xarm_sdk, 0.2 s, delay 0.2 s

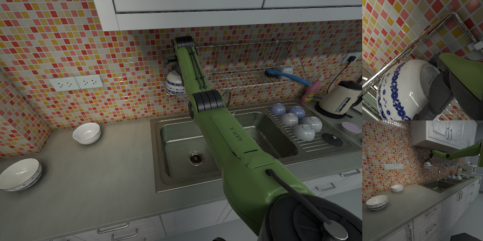R 754 -376 329, -2 -17 -98, 99 -15 1, 96, tips 14 -20 117, 21 122 112, 3 122 115, -13 116 116. Base. Head -29 43. Camera 121 -39 702, 64 -35 -68, -48 -88 0
arm.set_servo_cartesian([753.7, -375.5, 328.9, 179.5, 10.1, 81.0])
arm.set_gripper_position(850)
arm.move_thumb(14.0, -20.2, 117.5)
arm.move_index(20.8, 122.4, 112.3)
arm.move_middle(3.5, 121.6, 115.5)
arm.move_ring(-13.3, 115.9, 116.3)
base.move(0.0, 0.0, 0.0)
head.move(-28.6, 43.0)

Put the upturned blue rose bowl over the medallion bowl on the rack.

arm.set_servo_cartesian([754.6, -376.3, 329.2, 179.6, 10.1, 81.1])
arm.move_thumb(15.4, 4.8, 124.5)
arm.move_index(19.9, 112.2, 117.4)
arm.move_middle(5.0, 108.1, 119.1)
arm.move_ring(-12.7, 111.1, 118.2)
